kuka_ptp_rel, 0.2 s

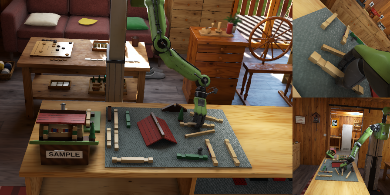R joints 2 37 55 -66 88, 307 -589 25, -14 1 -99, -9 -100 0, 14, tips 15 31 124, 24 61 126, 7 61 125, -10 41 66. Torso joints 890. Base. Camera -177 -2122 1036, 12 87 -49, 99 -9 8

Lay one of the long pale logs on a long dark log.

PTP_REL {A1 -0.83, A2 0.51, A3 2.27, A4 -1.87, A5 0.28}
GRIP(0.4)
SET_thumb({thumb_x 0.8, thumb_y 4.8, thumb_z -2.5})
SET_index({index_x -0.4, index_y -1.8, index_z -1.0})
SET_middle({middle_x 0.0, middle_y -2.4, middle_z -1.4})
SET_ring({ring_x 0.0, ring_y 0.0, ring_z -1.0})
